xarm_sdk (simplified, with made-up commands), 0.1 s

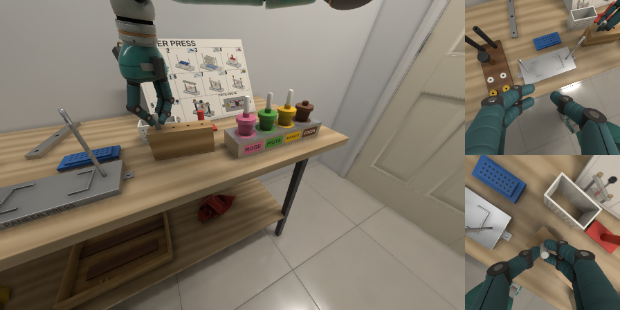R 582 -37 108, 13 9 -99, 58 -81 0, 3, tips 0 -11 145, 12 10 146, -12 8 145. L 437 250 233, 37 -16 -91, -40 -92 -1, 24, tips 0 21 145, 12 -20 147, -12 -20 146. Base. Head -27 36. Camera 186 -40 255, 72 -37 -59, -46 -89 0
right.set_servo_cartesian([582.4, -37.4, 108.4, -179.9, -9.0, 35.4])
right.set_gripper_position(20)
right.move_thumb(0.0, -10.8, 144.8)
right.move_index(11.5, 10.2, 146.4)
right.move_middle(-11.5, 8.4, 145.4)
left.set_servo_cartesian([437.2, 250.3, 233.2, -179.6, -23.9, -23.8])
left.set_gripper_position(162)
left.move_thumb(0.0, 20.9, 145.3)
left.move_index(11.5, -20.2, 146.8)
left.move_middle(-11.5, -20.1, 146.2)
base.move(0.0, 0.0, 0.0)
head.move(-27.4, 36.0)

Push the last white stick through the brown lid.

right.set_servo_cartesian([582.4, -37.4, 115.4, -179.9, -8.9, 35.4])
right.set_gripper_position(0)
right.move_thumb(0.0, -5.2, 142.7)
right.move_index(11.5, 4.2, 144.4)
right.move_middle(-11.5, 5.9, 145.0)
left.set_gripper_position(161)
left.move_thumb(0.0, 20.4, 145.1)
left.move_index(11.5, -20.3, 146.7)
left.move_middle(-11.5, -19.8, 146.3)
base.move(0.1, 0.0, 0.0)
